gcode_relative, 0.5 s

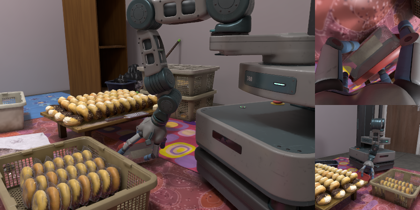R 389 -356 69, 23 -51 -83, 18 -82 55, 60, tips 0 -38 157, 97 0 156, 0 41 157, -97 0 156. Camera 658 589 476, -32 -92 -23, -94 33 -1

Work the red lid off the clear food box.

G91 G1 X0.3 Y0.1 Z-3.2 A-0.7 B-0.2 C0.2 S45.0
M100 (thumb) 0.0 -3.4 1.5
M100 (middle) 0.0 5.1 2.1
